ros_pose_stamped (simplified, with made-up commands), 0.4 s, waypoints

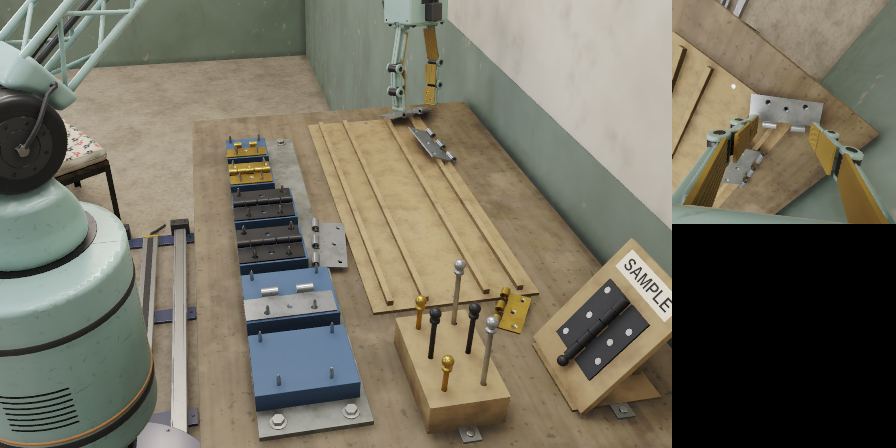R 484 -737 48, -22 0 -97, 48 -87 -11, 89. Base. Camera -881 -303 659, 82 -15 -56, -18 -98 1
pose: {position: {x: 0.4836, y: -0.7375, z: 0.0479}, orientation: {x: -0.961, y: -0.253, z: 0.108, w: 0.030}}
gripper: {position: 0.0888}
base: {forward: 0.0000, left: 0.0000, turn_left: 0.000}

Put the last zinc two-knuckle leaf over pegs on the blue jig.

pose: {position: {x: 0.4815, y: -0.7369, z: 0.0379}, orientation: {x: -0.961, y: -0.253, z: 0.108, w: 0.029}}
gripper: {position: 0.0648}
base: {forward: -0.0001, left: -0.0001, turn_left: 0.000}
